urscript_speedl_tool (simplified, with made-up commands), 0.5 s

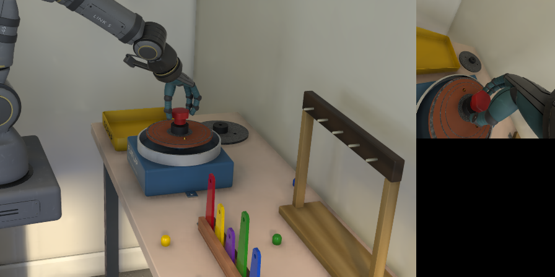R -37 583 1487, 0 100 0, 70 1 71, 50, tips 13 8 104, 18 70 106, 3 71 106. Base. Camera 742, 2 40 92, 100 -5 0

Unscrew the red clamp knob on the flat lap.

speedl(in_tool([0.002, 0.000, 0.002, 0.01, 0.01, 0.98]), a=5)
rq_move(96)
set_thumb([0.000, 0.000, 0.000])
set_index([0.000, 0.000, 0.000])
set_middle([0.000, 0.000, 0.000])
set_base([0.000, 0.000, 0.000])
